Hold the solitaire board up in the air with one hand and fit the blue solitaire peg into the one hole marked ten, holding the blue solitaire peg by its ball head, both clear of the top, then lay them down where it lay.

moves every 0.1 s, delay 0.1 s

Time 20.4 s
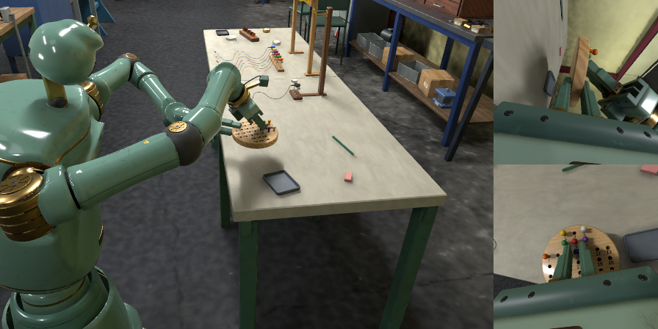C531 R516637532550579535541513410013e469605444 L499644533595506468503401489017e401617602

R491483473500500500510 L480511528497498499500
R491485465 L476514535496498499500
R490486461500500501510 L476514535497498499500
R490486459 L476515534497497499500
R490488461 L476515535497497499500
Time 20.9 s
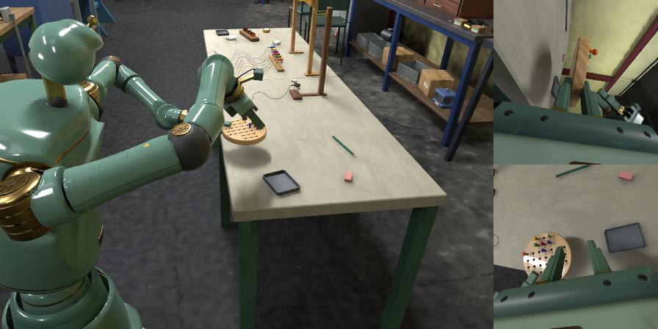C531 R511628517551579535541514410040e475599427 L490650547596503471502400494017e383620603

R493492476 L477515534497498499500
L480517531497498499500
L487520521498498499500
R500500500 L493523510499499499500
L498517502
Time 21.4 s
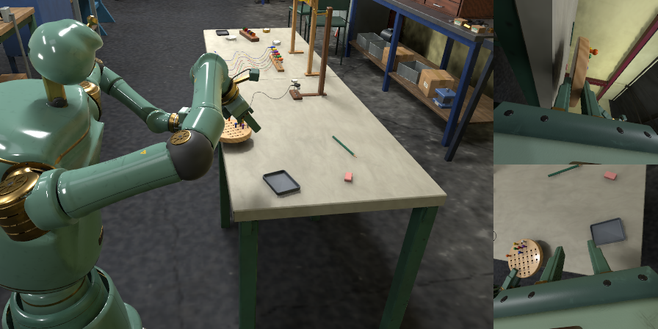C531 R508625507550579535541514410040e477596417 L479659563597500474500400500017e369620601

L499511500
hold
hold
L500499499
hold
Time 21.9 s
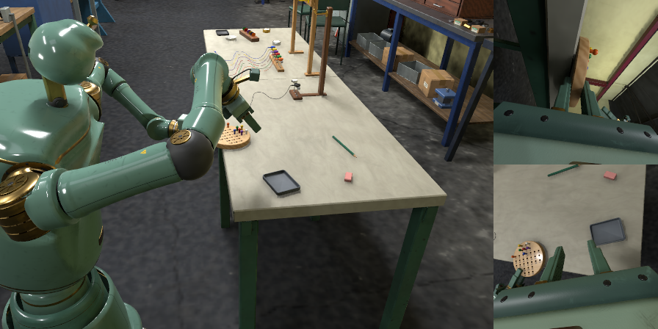C531 R509625507550579535541514410040e477596417 L478665564597500475500400500017e372621602

L500499500500500500517
L499499500
hold
hold
hold
